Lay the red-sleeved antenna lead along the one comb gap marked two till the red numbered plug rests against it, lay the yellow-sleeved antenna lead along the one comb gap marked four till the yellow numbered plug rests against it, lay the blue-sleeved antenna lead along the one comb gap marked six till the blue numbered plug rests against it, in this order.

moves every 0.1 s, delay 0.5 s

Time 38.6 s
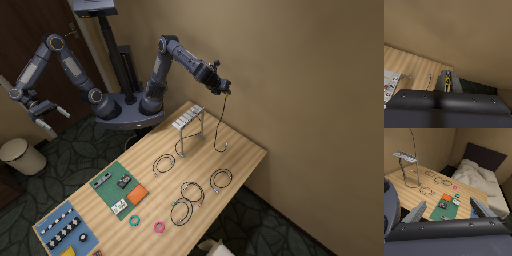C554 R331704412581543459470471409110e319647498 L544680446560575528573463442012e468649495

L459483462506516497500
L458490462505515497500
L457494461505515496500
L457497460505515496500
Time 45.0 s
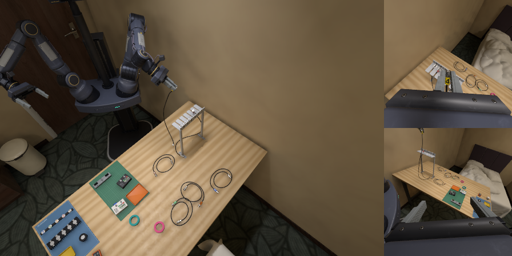C554 R288704448584543466477471407110e269647532 L476696459577558473475488404012e417648551

L508537497501501492500
L509536496
L509531497500500499500
L507524498
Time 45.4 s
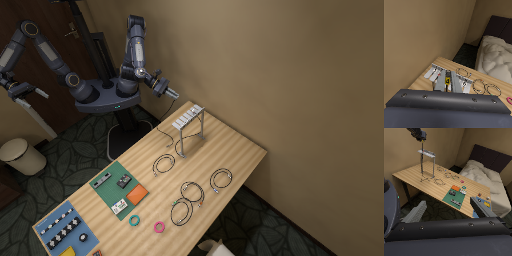C554 R288704448584543466477471407110e269647532 L478710458587539469466501406012e418648542

L505517498
L503509499
hold
hold
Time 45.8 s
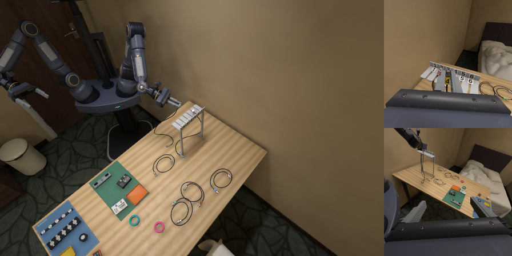C554 R288704448584543466477471407110e269647532 L481725456590530468465506406012e420651527

hold
hold
hold
L505500498
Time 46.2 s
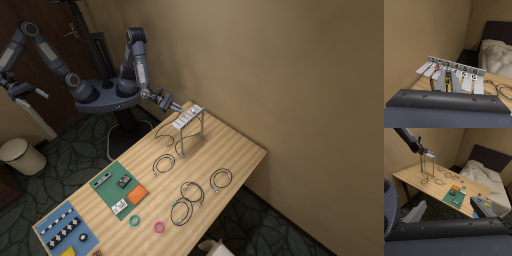C554 R288704448584543466477471407110e269647532 L483732455590530468465506406012e421653522

L510502495
L513503492
L513502490
L513501489
L512501489
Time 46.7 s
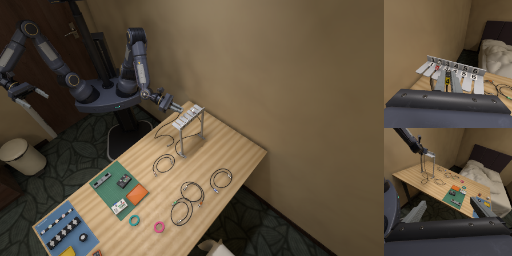C554 R288704448584543466477471407110e269647532 L483731455590530468465506406012e421653521

L511502491
L509503492
L505504495
L502504498
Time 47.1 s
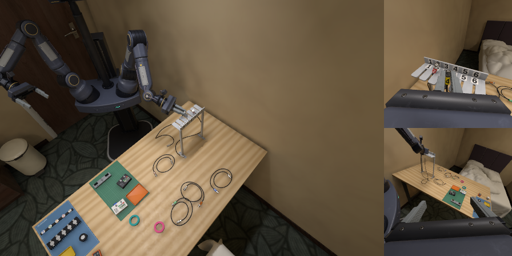C554 R288704448584543466477471407110e269647532 L489733451590530468465506406012e423655517

L500503500
hold
hold
hold
